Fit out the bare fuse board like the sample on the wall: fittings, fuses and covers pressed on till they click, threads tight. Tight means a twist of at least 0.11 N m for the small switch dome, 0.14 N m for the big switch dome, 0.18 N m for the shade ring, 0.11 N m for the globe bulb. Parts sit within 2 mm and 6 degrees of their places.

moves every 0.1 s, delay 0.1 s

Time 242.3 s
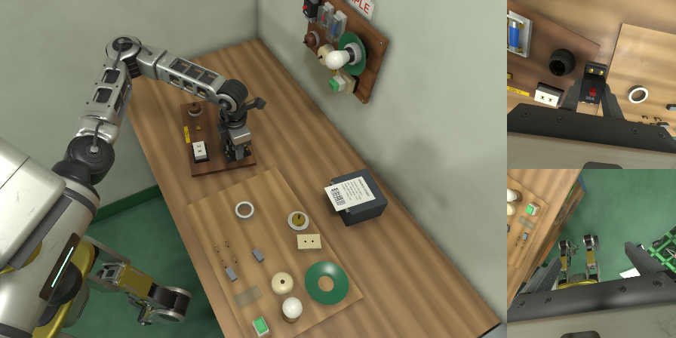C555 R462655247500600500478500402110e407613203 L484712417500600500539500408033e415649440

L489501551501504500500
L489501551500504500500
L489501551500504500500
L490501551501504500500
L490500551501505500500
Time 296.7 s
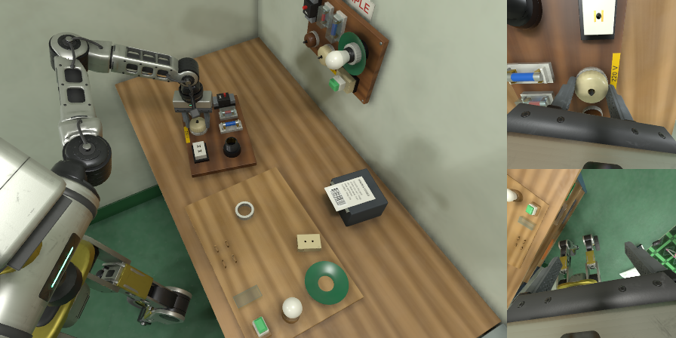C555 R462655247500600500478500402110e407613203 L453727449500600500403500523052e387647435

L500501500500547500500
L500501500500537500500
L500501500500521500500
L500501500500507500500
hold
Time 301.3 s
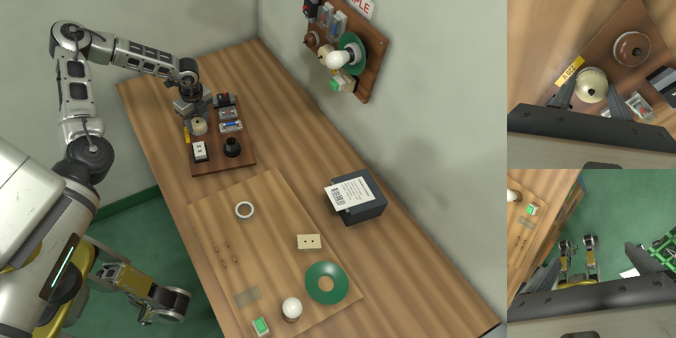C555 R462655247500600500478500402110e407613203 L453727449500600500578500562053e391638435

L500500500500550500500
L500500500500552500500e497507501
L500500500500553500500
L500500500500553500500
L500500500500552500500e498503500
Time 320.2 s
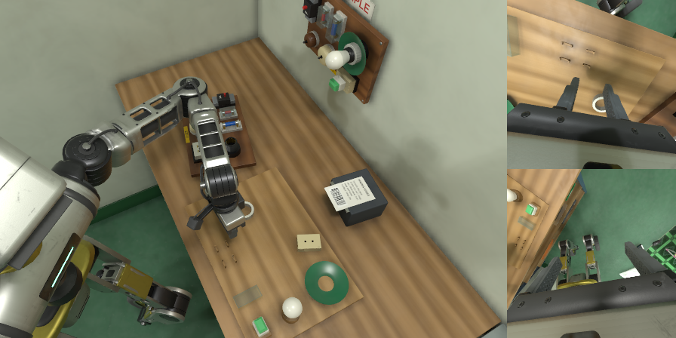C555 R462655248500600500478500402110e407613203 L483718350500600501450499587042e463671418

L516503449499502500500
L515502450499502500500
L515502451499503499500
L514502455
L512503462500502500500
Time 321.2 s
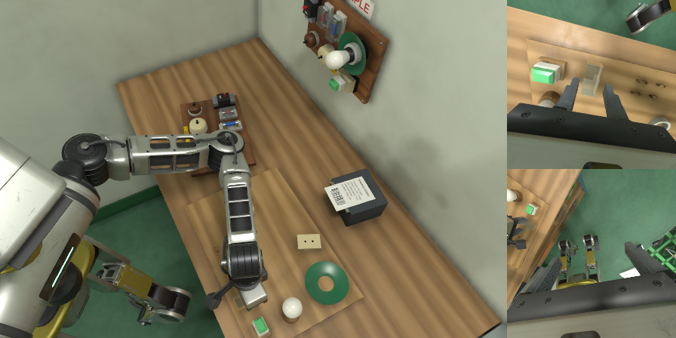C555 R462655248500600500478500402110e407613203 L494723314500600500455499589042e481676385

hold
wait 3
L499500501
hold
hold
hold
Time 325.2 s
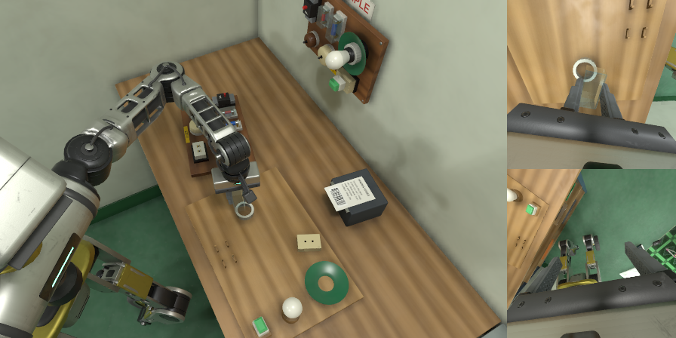C555 R462655247500600500478500402110e407613203 L487717381500600499405500469029e439663435

L495496551501469500500
L495496551501469500500
L494497551500469500500
L494497551500469500500e468487504
L494496550500469500500e472490502
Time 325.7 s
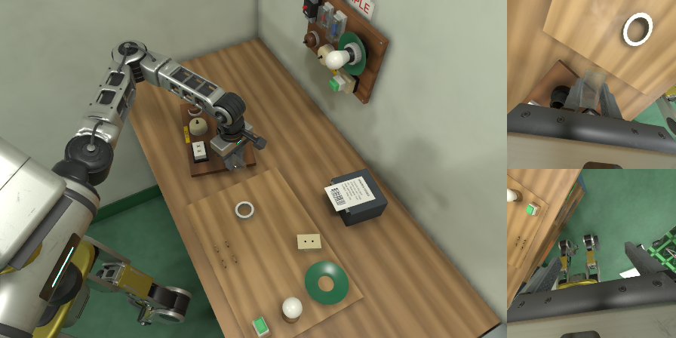C555 R462655247500600500478500402110e407613203 L483715409500600500440500420029e419653440

L494496550500469500500e476493501
L494497551501469500500e480494500
L494497551501469500500e486493499
L494498550500470501500e490495499
L494501547500471500500
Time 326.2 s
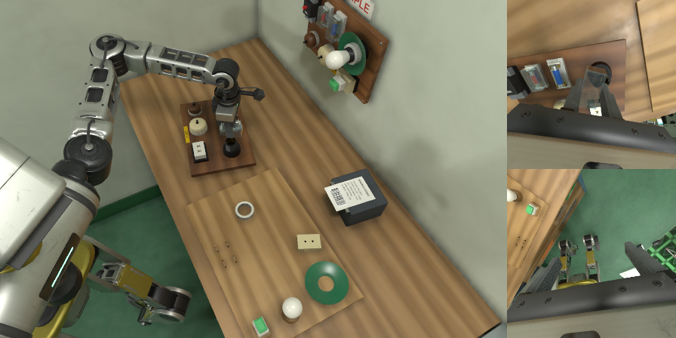C555 R462655247500600500478500402110e407613203 L480713437500600499495499400029e409650440

L495509538501477500500
L497516526501484500500
L499519514501491500500
L500516506
L500509501500499500500
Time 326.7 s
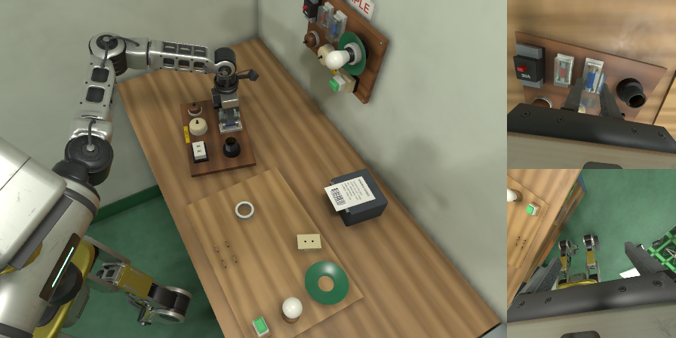C555 R462655248500600500478500402110e407613203 L479720450500600500522500402029e409650440

hold
hold
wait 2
L500502501500501500500
L500505501
L500507500500501500500
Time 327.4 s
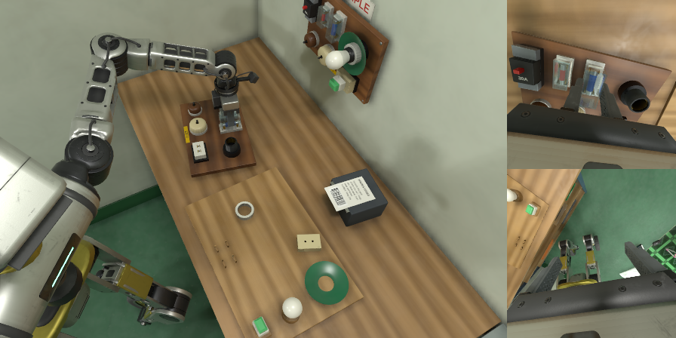C555 R462655247500600500478500402110e407613203 L479722450500600500522500402029e410650440

L500507500
L500506500
L500504500
hold
L500501500
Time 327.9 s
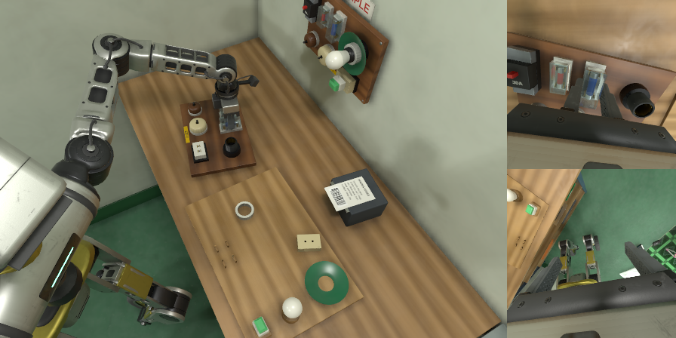C555 R462655247500600500478500402110e407613203 L479725450500600500521500402029e410650440

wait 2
L500503500
L500506500
L501507500
L500507500
L500509500
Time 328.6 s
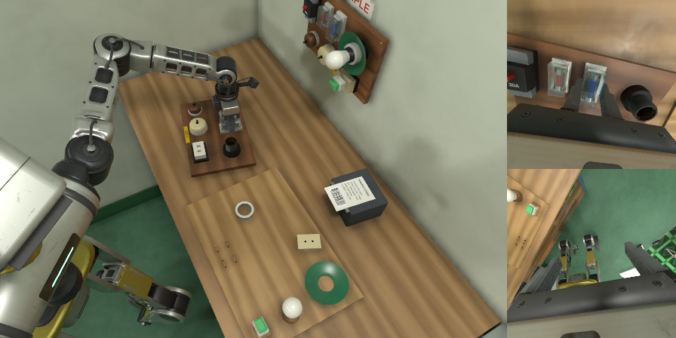C555 R462655247500600500478500402110e407613203 L479726450500600500521500402029e411650440

L500512500
L500512500
hold
hold
L500507500
L500503500
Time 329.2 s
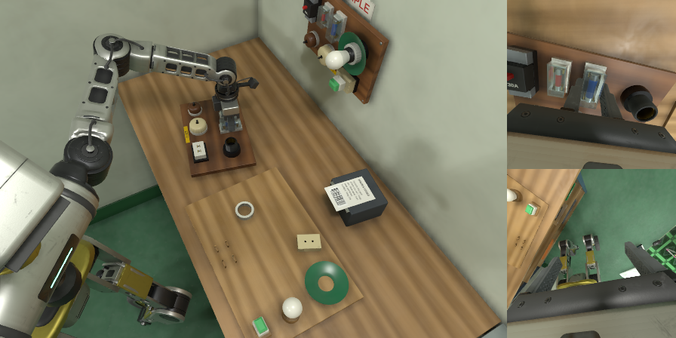C555 R462655247500600500478500402110e407613203 L479727450500600500522500402029e411650440

L500500500
L500498500
hold
hold
L500498500500500500510
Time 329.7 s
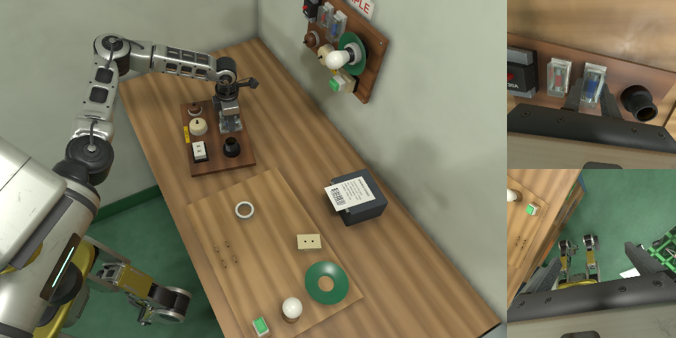C555 R462655248500600500478500402110e407613203 L479727450500600500522500402029e411650440

L500498500500500500507
L500498500
L500492500
L501484499
L503477494e496501500
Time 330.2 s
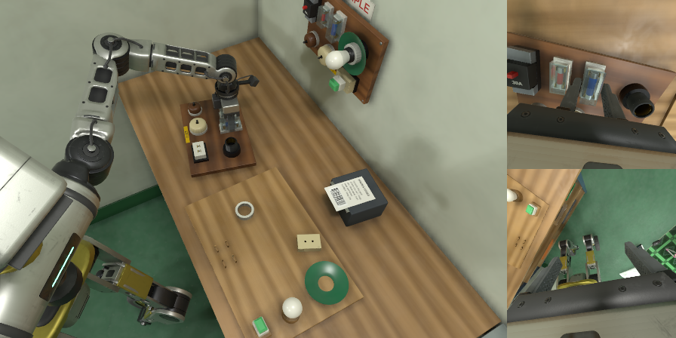C555 R462655248500600500478500402110e407613203 L479722450500600500521500402036e410649440

L507475486500501500500e499502500
L515482473500502500500e509506501
L522493461500502501500e519508501
L525499456500503500500e526509500
L525503455500503500516
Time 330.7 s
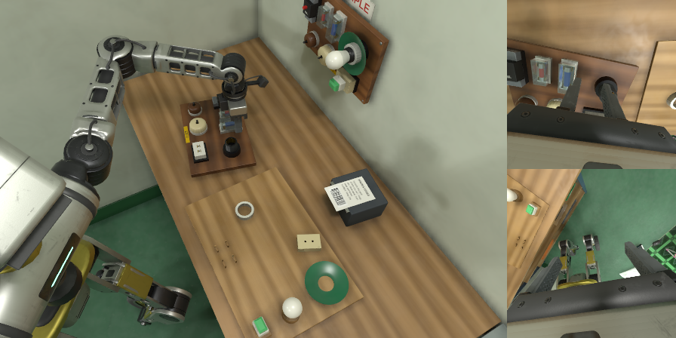C555 R462655248500600500478500402110e407613203 L487715436500600500519500402036e414652440

L525503455500502500500
L525503455499502500500
L525503455499503500500
L525503455500503500500
L525503455500502500500
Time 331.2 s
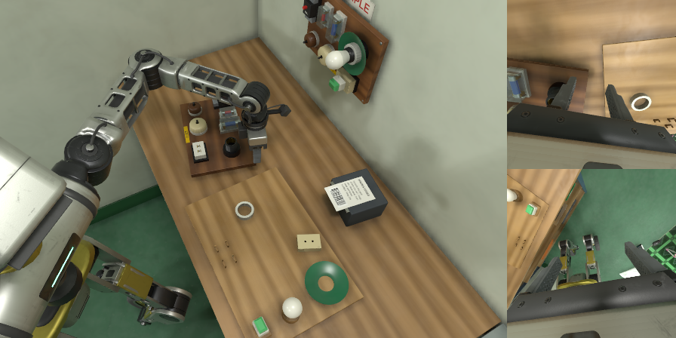C555 R462655248500600500478500402110e407613203 L502717408500600500513500401052e435661436

L525502456500502500500
L525503456500503500500
L525503455500503500500e537512477
L525503455500503500500e536510474
L525503456e535508471
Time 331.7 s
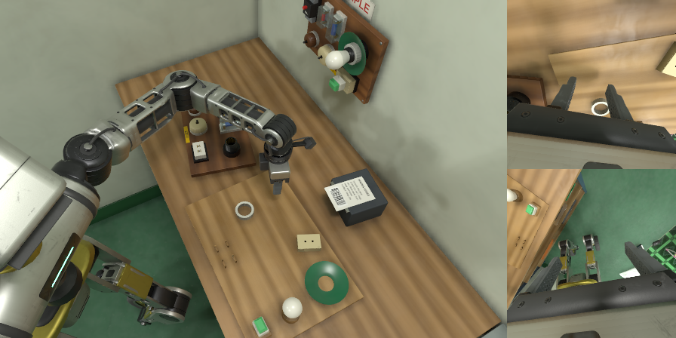C555 R462655248500600500478500402110e407612203 L516718384500600500508500400052e457669424

L525503455500502500500
L525502455500503499500
L524502456500503499500
L523503458500502499500
L521503463500502500500
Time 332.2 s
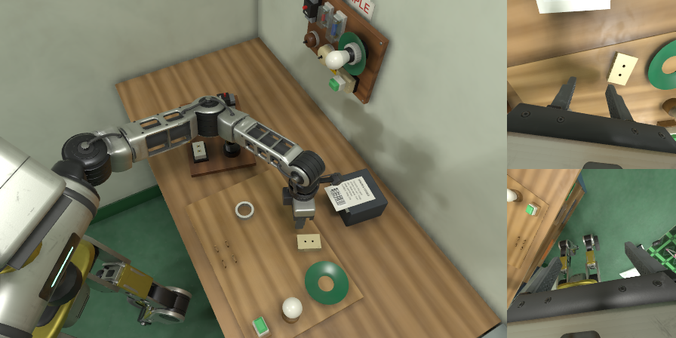C555 R462655248500600500478500402110e407612203 L529719359500600500504500400052e474672404

L517504471500502500500
L510508483
L504511493
L501509498
hold
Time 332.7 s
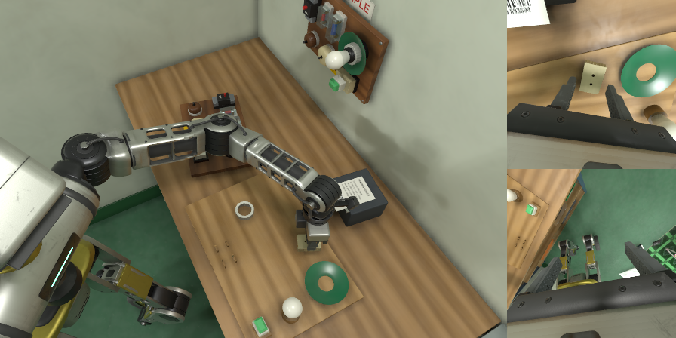C555 R462655248500600500478500402110e407613203 L534723350500600501502501400052e478674395

L500500500
hold
L500500500
L500504500
L500509500
L500514500
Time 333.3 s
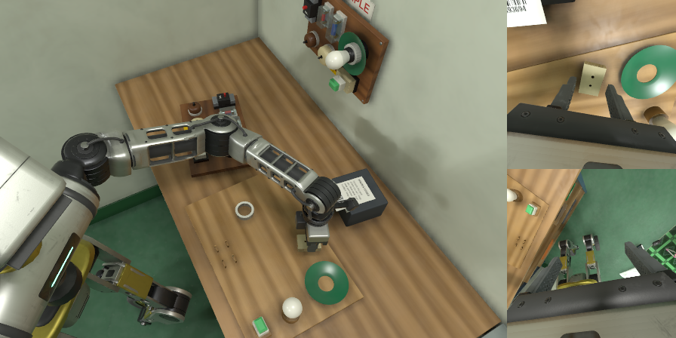C555 R462655247500600500478500402110e407613203 L534725350500600500502500400052e478674395

L500515500
L500513500
L500510500
L500507500
L500504500
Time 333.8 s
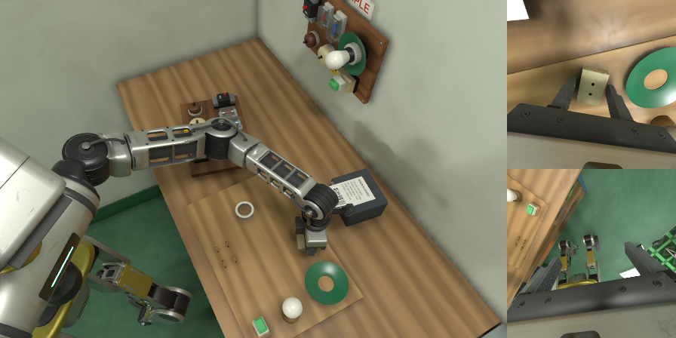C555 R462655247500600500478500402110e407613203 L534732350500600500502500400052e477677395

hold
hold
L500500500500500500460
L500500500500500500460
L500500500500500500460
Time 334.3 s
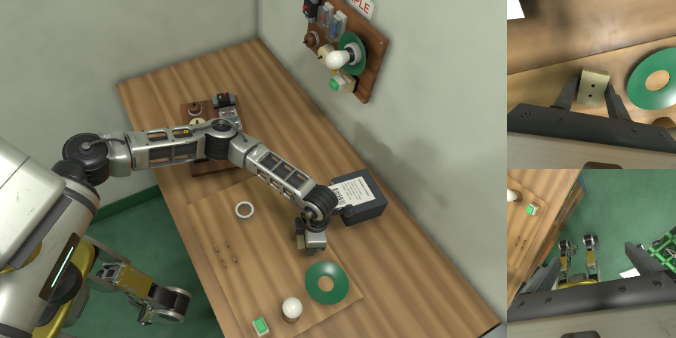C555 R462655247500600500478500402110e407613203 L534732350500600500502500400039e477677395

L500500500500500500490
L500500500500500500490
L500500500500500500490
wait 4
L498492502500501500500
L495486505500503500500
L487486512499507500500
L478491520499511500500
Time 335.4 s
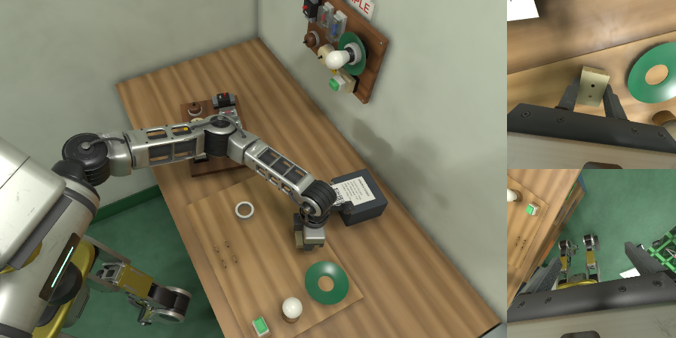C555 R462655247500600500478500402110e407613203 L531728353500600500497500400039e476676399

L470493529500515500500
L465494533500517500500
L463495535500518501500
L462495535500519501500
L463494535500519501500
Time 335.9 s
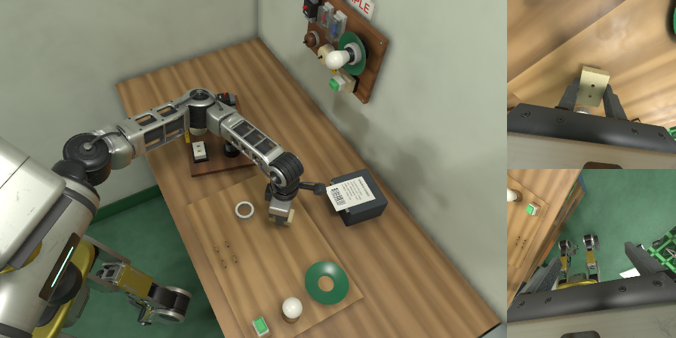C555 R462655248500600500478500402110e407613203 L512724371501600500465500406039e460672421

L463494535500519501500
L462495535500519501500
L463495534500519500500
L463494534500519500500
L463494535500518501500
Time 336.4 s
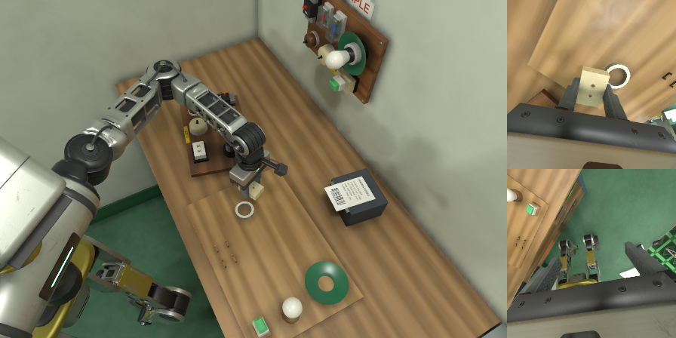C555 R462655248500600500478500402110e407613203 L492721390501600500434500425039e436662436

L463495535500518501500
L463495535500519500500e448477508
L463494535500519500500
L464494534500519500500
L464494534501518501500
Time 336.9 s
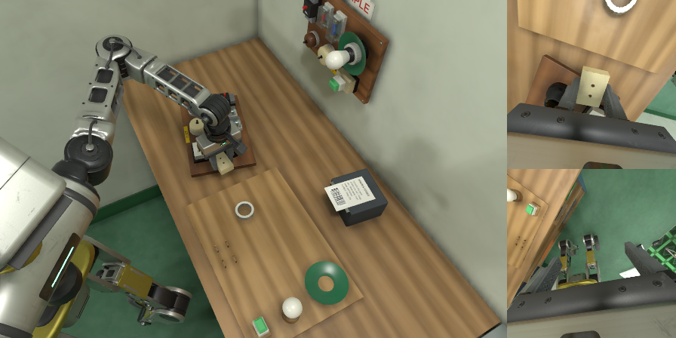C555 R462655248500600500478500402110e407613203 L471718409501600500412500453039e407649440

L465495533500518501500
L469497529500516500500
L475501523500512500500
L485507514500508500500
L494511507501504500500
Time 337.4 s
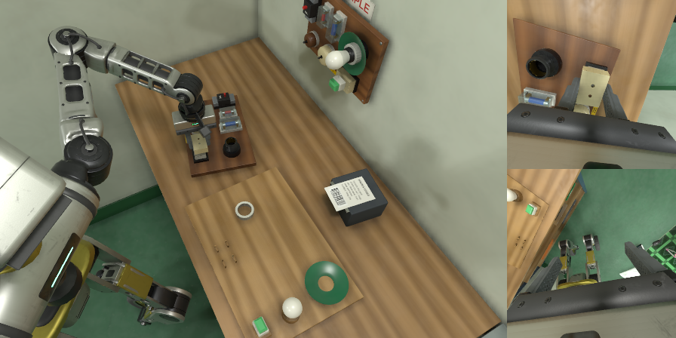C555 R462655247500600500478500402110e407613203 L457718423501600499403500477039e388641435

L498508503
hold
hold
L500502499
L500506499e500506502
L500508499e502505502
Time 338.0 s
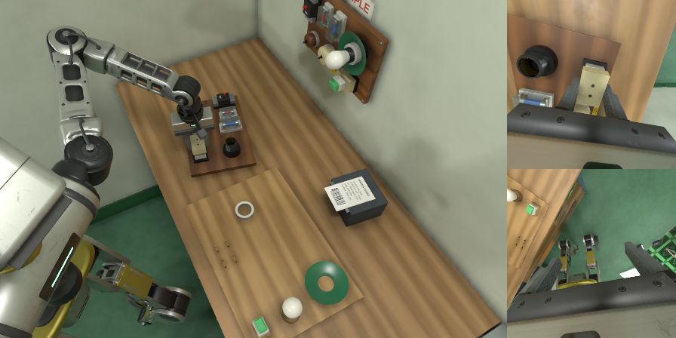C555 R462655247500600500478500402110e407612203 L456721424500600500402500478039e389642435

L500507500
L500505500
L500504500
hold
hold
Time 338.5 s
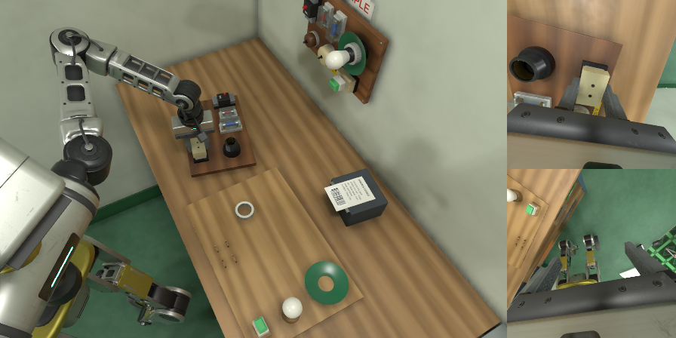C555 R462655247500600500478500402110e407612203 L456723424501600501402501478039e389642435

L501502500
L501501501
hold
L500500501
L499499501500500500500
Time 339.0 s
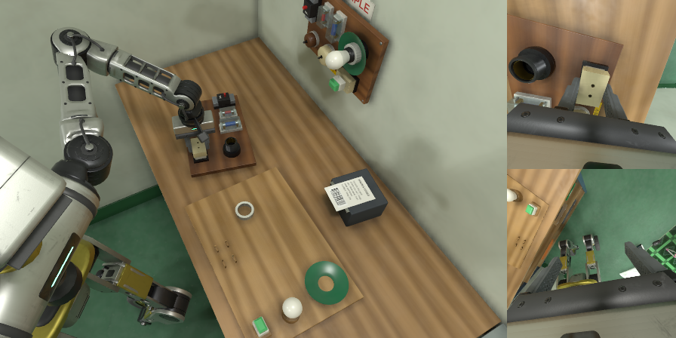C555 R462655247500600500478500402110e407613203 L456724424500600500402500478039e390643436

hold
L499500500
L499500500
hold
L499500499
hold
L500500499
hold
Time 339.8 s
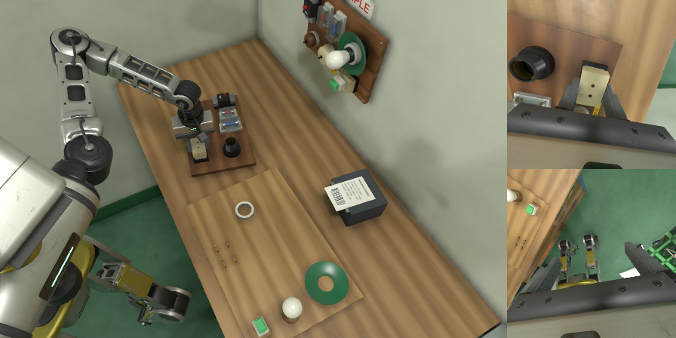C555 R462655248500600500478500402110e407612203 L456723424500600500403501478039e390642435

L501500499
L501500500
hold
hold
L500500501
hold
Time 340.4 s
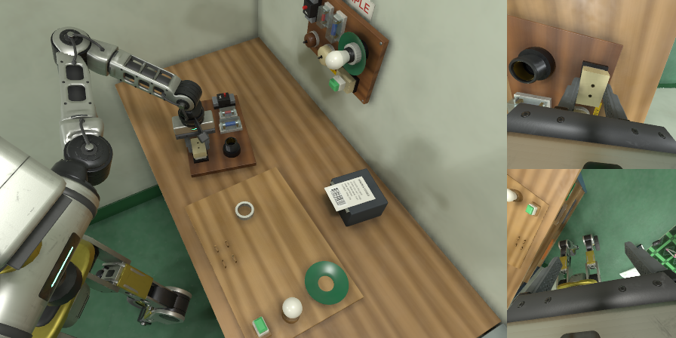C555 R462655247500600500478500402110e407612203 L456724424500600500402500478039e390643436

L499500500
L499501500
L500502500
hold
hold
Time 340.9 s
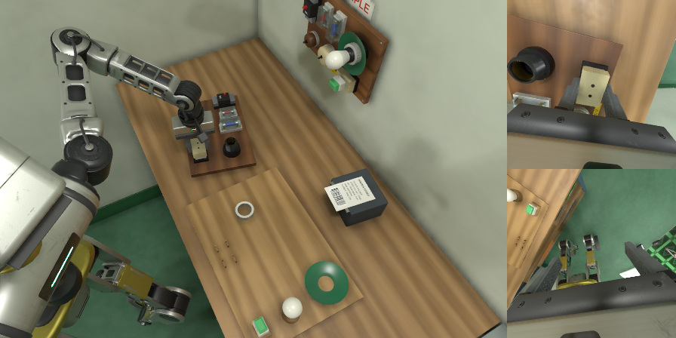C555 R462655248500600500478500402110e407612203 L456724424500600500402500478039e390642436

hold
L500503500
L500506500
L500506500
L500506500
L500507500
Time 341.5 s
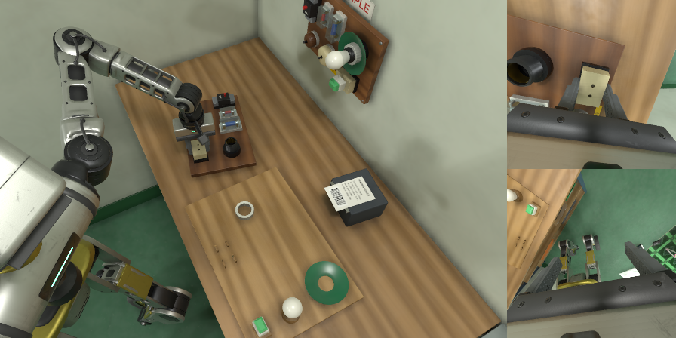C555 R462655247500600500478500402110e407612203 L456727424500600500402500478039e391643436

L500507500
L500510500
L500512500
hold
L500512500
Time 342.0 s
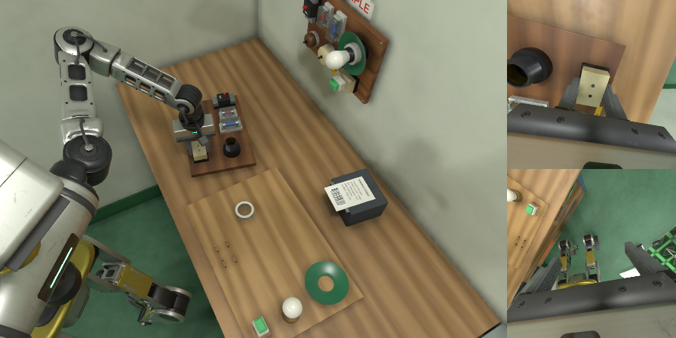C555 R462655247500600500478500402110e407612203 L456727424500600501402501478039e392643436

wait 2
L500507500
L500503500
L500500500
L500498500
hold
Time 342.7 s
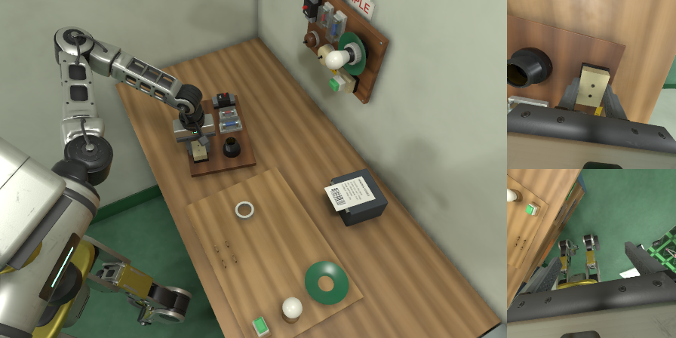C555 R462655248500600500478500402110e407613203 L456727424500600500402500478039e391643436

hold
L500498500500500500510
L500498500500500500507
hold
hold
L500499499
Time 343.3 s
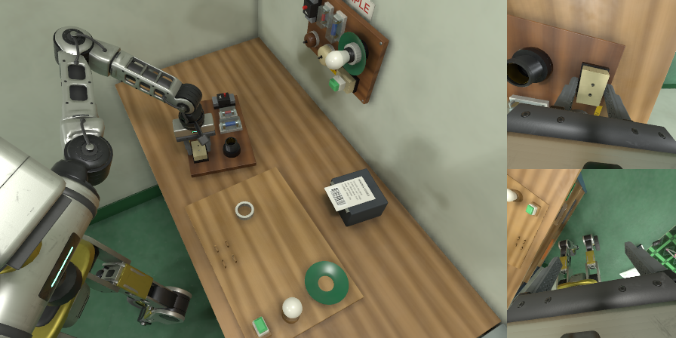C555 R462655248500600500478500402110e407612203 L456726424500600500402500478046e391642436

L500492498
L501484496e495501498
L505478488500499500500e498503500
L508477478
L513482465500498501500
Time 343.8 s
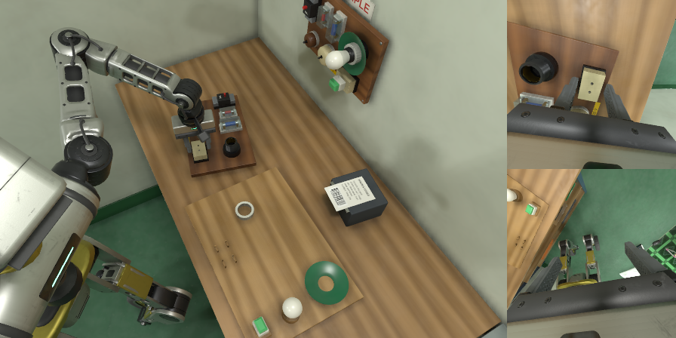C555 R462655248500600500478500402110e407613203 L458717418501600500403501477046e391643436

L517489455499497501491
L518496451499497500500
L518499450500497500500
L518500449500497500500
L518500449500497500500
